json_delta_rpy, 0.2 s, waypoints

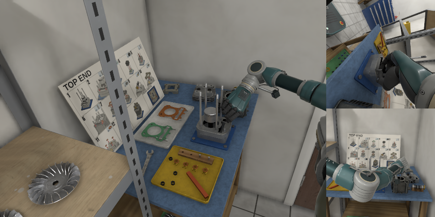R 345 -524 862, 52 14 -85, -3 99 14, 0, tips 17 36 106, 19 53 108, 7 44 67, -10 41 59, -22 41 54. Base. Camera 206 216 1443, 41 -72 -57, -90 -43 -10

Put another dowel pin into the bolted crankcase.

{"arm": {"position": {"x": 0.6, "y": 0.2, "z": -2.7}, "rotation": {"roll": 0.2, "pitch": 0.2, "yaw": -0.1}, "thumb": {"thumb_x": 0.1, "thumb_y": 3.5, "thumb_z": -1.8}, "index": {"index_x": 0.9, "index_y": -2.5, "index_z": -1.4}, "middle": {"middle_x": 0.0, "middle_y": 0.0, "middle_z": -0.1}, "ring": {"ring_x": 0.0, "ring_y": 0.0, "ring_z": -0.1}, "little": {"little_x": 0.0, "little_y": 0.0, "little_z": -0.1}}, "base": {"forward": 0.0, "left": -0.1, "turn_left": 0.0}}
